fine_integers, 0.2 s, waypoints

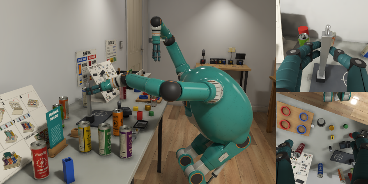R 323 -185 344, 0 0 -100, 0 100 0, 126, tips 0 -75 146, 12 74 147, -12 74 147. L 745 108 201, 90 -30 -32, -31 -95 2, 16, tips 0 23 145, 12 -10 147, -12 -11 147. Base. Camera 602 1391 523, -10 -96 -25, -99 10 0
32263,-18500,34389,16,31405,10,12610,0,-7487,14559,1152,7361,14675,-1151,7361,14675,74529,10781,20115,23731,-3568,17023,1601,0,2294,14500,1151,-982,14689,-1152,-1052,14675,0,0,0

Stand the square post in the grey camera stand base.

32271,-18497,34392,16,31405,9,12610,0,-7487,14559,1151,7360,14675,-1152,7360,14675,74544,10785,20107,23728,-3569,17029,3026,0,3094,14500,1151,-2182,14689,-1152,-2252,14675,-22,-2,0
